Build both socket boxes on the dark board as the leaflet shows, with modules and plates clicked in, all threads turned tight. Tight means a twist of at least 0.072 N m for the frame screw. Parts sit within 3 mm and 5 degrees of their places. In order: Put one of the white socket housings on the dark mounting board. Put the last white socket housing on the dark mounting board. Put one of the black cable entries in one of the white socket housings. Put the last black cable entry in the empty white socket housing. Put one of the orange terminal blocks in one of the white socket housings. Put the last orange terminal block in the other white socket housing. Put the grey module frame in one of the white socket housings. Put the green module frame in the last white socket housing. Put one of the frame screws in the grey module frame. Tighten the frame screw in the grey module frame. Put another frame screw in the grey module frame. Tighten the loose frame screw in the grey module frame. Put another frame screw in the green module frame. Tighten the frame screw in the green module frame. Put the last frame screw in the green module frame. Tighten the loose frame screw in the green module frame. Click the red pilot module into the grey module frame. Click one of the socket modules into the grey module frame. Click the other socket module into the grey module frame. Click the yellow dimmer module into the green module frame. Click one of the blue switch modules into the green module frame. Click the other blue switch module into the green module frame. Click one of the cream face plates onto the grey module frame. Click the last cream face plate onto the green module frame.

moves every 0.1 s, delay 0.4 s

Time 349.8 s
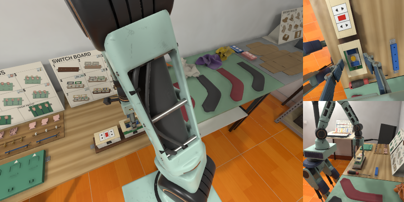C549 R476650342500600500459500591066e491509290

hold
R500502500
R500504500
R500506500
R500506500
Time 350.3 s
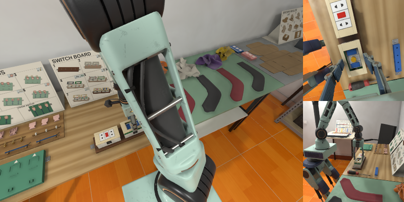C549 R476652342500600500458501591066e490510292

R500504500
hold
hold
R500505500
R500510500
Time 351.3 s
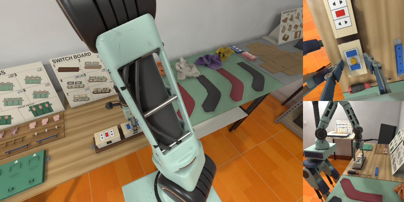C549 R476655342500600500458500591066e487512295

hold
R500507500
R500503500
R500500500
R500498500
hold
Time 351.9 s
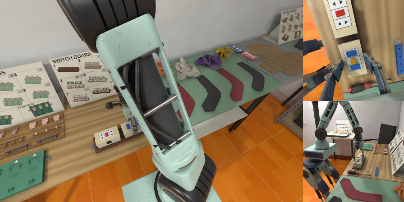C549 R476655342500600500458500591066e487512296

hold
hold
R500501500
R500503500500500500511
hold
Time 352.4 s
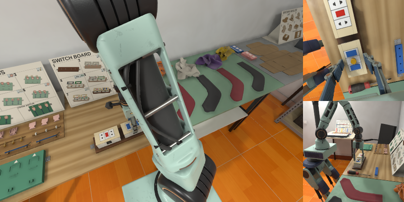C549 R476655342500600500458501591066e488512294

hold
hold
R500498500
R500486500
R501472499
R503455496
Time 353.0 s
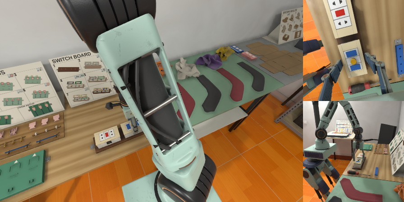C549 R476656342500600500458501591077e487512295

R505446493500500500540
R506452490500500500540
R506465490500500499540
R504482494499500499540
R501495498499501499537
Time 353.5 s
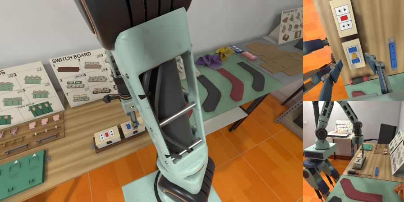C549 R477641341500600500458500591077e495507287

hold
hold
R500500500
hold
hold
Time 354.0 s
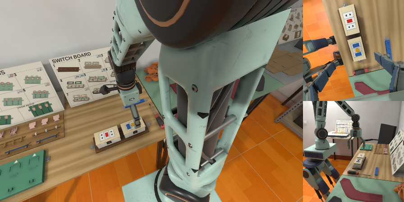C549 R479628337500600500459500591135e510502277

hold
hold
hold
hold
hold
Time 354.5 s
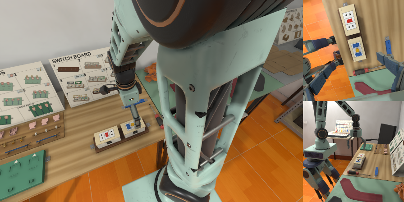C549 R479628337501600500459501591138e510502278

hold
hold
hold
hold
hold
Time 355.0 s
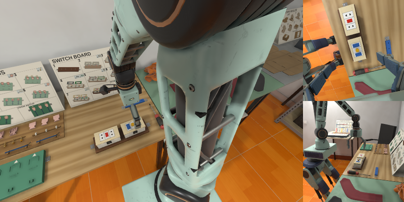C549 R479628337501600500459501591138e510502278

done
